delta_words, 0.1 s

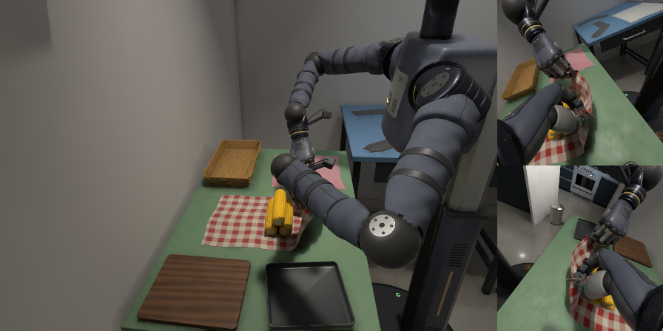R 187 576 959, 30 95 -6, -22 1 -98, 0, tips 15 42 122, 21 56 124, 4 56 124, -12 53 122, -28 55 109. L 156 576 803, 31 95 -4, -11 0 -99, 1, tips 16 -41 122, 21 -56 124, 4 -57 124, -13 -54 121, -27 -56 109. Camera 711, -2 48 88, 100 5 0

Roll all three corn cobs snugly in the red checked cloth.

R left 47 up 14 away 9 tipnear 1 tipright 4t500502499i500499500m500500500r500500500l500500500 L left 47 up 13 away 10 cw 1 tipright 4 close 1t500497499i500503499m500500500r500500500
